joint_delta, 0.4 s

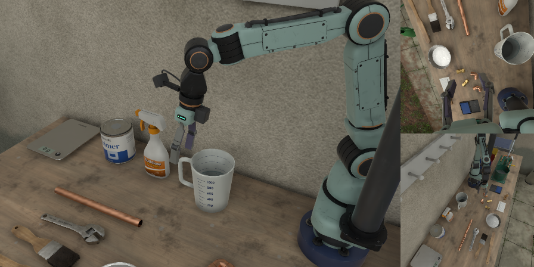R joints -31 9 0 99 0 63 30, 324 190 1198, 14 8 -99, 1 -100 -8, 49. Camera 42 656 1605, 38 -74 -56, -89 -46 0

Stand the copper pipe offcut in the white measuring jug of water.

R523636484529538264431500
